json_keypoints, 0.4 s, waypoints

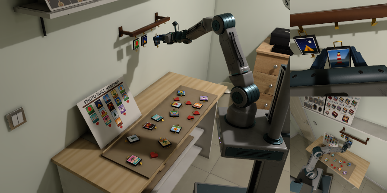R 569 -508 469, 89 -42 -19, -43 -90 -1, 57. Base. Camera 388 1290 1061, 13 -85 -50, -99 -14 -1
{"arm": {"points": [462.9, -457.5, 491.8, 585.9, -473.4, 469.6, 552.9, -542.7, 469.1]}, "base": [0.0, 0.0, 0.000]}

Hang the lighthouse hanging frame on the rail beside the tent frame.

{"arm": {"points": [470.9, -461.6, 500.4, 592.3, -481.3, 478.6, 562.6, -543.4, 478.3]}, "base": [-0.1, 0.0, 0.000]}
